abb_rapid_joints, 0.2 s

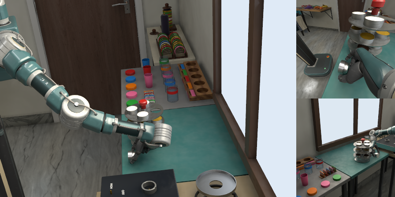R joints 40 45 -41 39 101 -100 -79, 431 -361 829, -54 19 -82, 33 94 0, 39, tips 15 10 124, 15 84 125, 7 43 74, -10 40 66, -21 39 60. Torso joints 785. Base. Camera 125 -1631 1745, 26 85 -46, 94 -34 -9
MoveAbsJ [39.7,45.1,-41.1,38.7,101.5,-99.8,-78.5], vmax, fine, tool0;
g_MoveTo 38.9;
Set_thumb [14.8,9.7,124.4];
Set_index [14.7,84.0,125.3];
Set_middle [6.7,43.2,73.8];
Set_ring [-9.5,40.4,66.0];
Set_little [-21.2,38.7,59.7];
Set_torso [784.5];
Set_base [0.0,0.0,0.0];

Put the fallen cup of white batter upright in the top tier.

MoveAbsJ [32.3,50.9,-37.5,53.0,103.3,-91.9,-76.5], vmax, fine, tool0;
g_MoveTo 39.5;
Set_thumb [14.9,8.9,124.3];
Set_index [14.8,84.5,125.3];
Set_middle [6.7,43.1,73.9];
Set_ring [-9.6,40.5,65.5];
Set_little [-20.9,38.6,59.8];
